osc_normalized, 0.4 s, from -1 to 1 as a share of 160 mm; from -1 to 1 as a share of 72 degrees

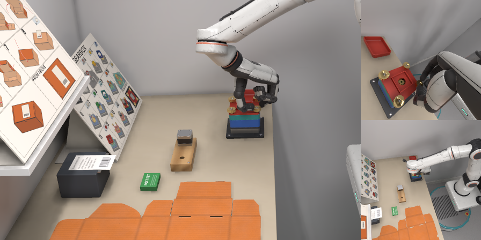R 432 -204 884, -3 -3 -100, -88 -47 4, 7, tips 24 46 154, 25 85 156, 9 63 96, -14 58 85, -31 58 77. Base. Camera 423 1433 1677, 13 -89 -44, -99 -11 -9

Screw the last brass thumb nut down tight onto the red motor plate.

[0.023, 0.009, -0.001, 0.001, -0.008, -0.693, 1.00, 0.006, 0.016, -0.005, 0.006, -0.017, -0.005, 0.000, 0.008, -0.024, -0.004, 0.008, -0.028, -0.002, 0.006, -0.013, 0.000, 0.000, 0.000]
